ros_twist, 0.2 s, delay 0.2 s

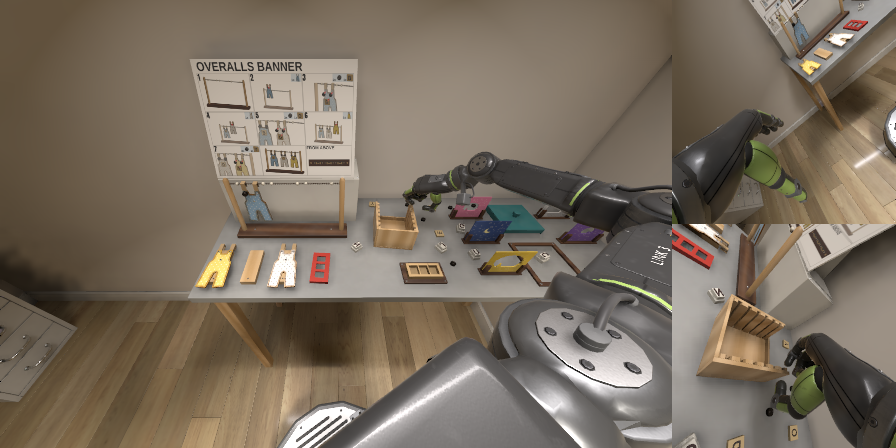R 447 -547 98, 16 -9 -98, 86 51 10, 13, tips 18 27 107, 17 67 108, 6 43 74, -10 40 66, -21 39 60. L 327 482 240, 1 -1 -100, -81 58 -1, 96, tips 15 12 123, 21 -106 124, 4 -106 125, -13 -107 122, -28 -104 102. Base. Head -30 44. Camera 91 -41 562, 63 -36 -69, -49 -87 0

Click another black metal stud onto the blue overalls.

right_twist: {linear: {x: 0.008, y: -0.090, z: -0.183}, angular: {x: 0.19, y: 0.24, z: -0.37}}
right_gripper: {position: 0.013}
right_thumb: {thumb_x: 0.000, thumb_y: 0.000, thumb_z: 0.000}
right_index: {index_x: 0.000, index_y: 0.000, index_z: 0.000}
right_middle: {middle_x: 0.000, middle_y: 0.000, middle_z: 0.000}
right_ring: {ring_x: 0.000, ring_y: 0.000, ring_z: 0.000}
right_little: {little_x: 0.000, little_y: 0.000, little_z: 0.000}
left_twist: {linear: {x: 0.002, y: -0.001, z: 0.000}, angular: {x: 0.00, y: 0.00, z: 0.00}}
left_gripper: {position: 0.096}
left_thumb: {thumb_x: 0.000, thumb_y: 0.000, thumb_z: 0.000}
left_index: {index_x: 0.000, index_y: 0.000, index_z: 0.000}
left_middle: {middle_x: 0.000, middle_y: 0.000, middle_z: 0.000}
left_ring: {ring_x: 0.000, ring_y: 0.000, ring_z: 0.000}
left_little: {little_x: 0.000, little_y: 0.000, little_z: 0.000}
cmd_vel: {linear: {x: 0.000, y: 0.000}, angular: {z: 0.00}}
head: {pan: 0.00, tilt: 0.00}
